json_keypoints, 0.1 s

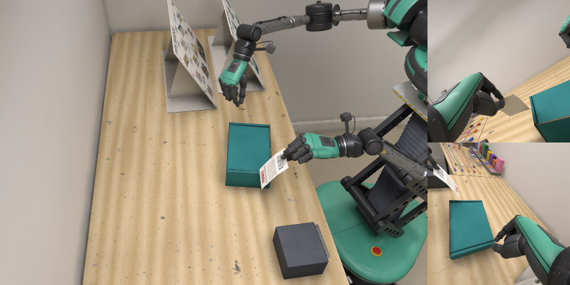R 607 -254 156, -12 22 -97, 91 41 -2, 0, tips 15 37 125, 16 56 126, 6 44 74, -10 41 66, -21 39 60. L 595 41 188, 66 -23 -71, -69 17 -70, 0, tips 16 -40 124, 17 -51 125, 6 -45 65, -10 -41 58, -22 -41 53. Base. Camera 1058 620 1001, -26 -63 -73, -93 37 2
{"right": {"points": [621.5, -279.9, 272.2, 597.6, -258.1, 156.2, 615.8, -249.8, 155.7], "thumb": [15.3, 37.4, 124.7], "index": [16.2, 56.1, 126.0], "middle": [6.0, 43.5, 73.8], "ring": [-9.9, 40.6, 65.6], "little": [-21.3, 39.3, 59.7]}, "left": {"points": [516.2, 68.3, 273.8, 588.4, 42.2, 181.1, 602.3, 38.8, 195.0], "thumb": [15.6, -40.0, 123.7], "index": [17.0, -51.4, 125.1], "middle": [6.0, -44.6, 64.6], "ring": [-9.6, -41.3, 57.6], "little": [-21.6, -41.0, 52.6]}, "base": [0.0, 0.0, 0.000]}

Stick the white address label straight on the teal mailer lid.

{"right": {"points": [621.6, -279.8, 271.9, 597.6, -257.9, 156.0, 615.8, -249.7, 155.5], "thumb": [15.2, 37.6, 124.7], "index": [16.1, 56.0, 126.0], "middle": [6.0, 43.6, 73.7], "little": [-21.0, 39.3, 59.8]}, "left": {"points": [521.3, 15.3, 272.1, 592.8, -14.1, 179.7, 606.5, -17.9, 193.7], "thumb": [15.4, -45.2, 122.3], "index": [18.1, -45.3, 123.2], "middle": [6.0, -44.6, 64.5], "ring": [-9.6, -41.4, 57.3], "little": [-21.1, -40.2, 53.4]}}
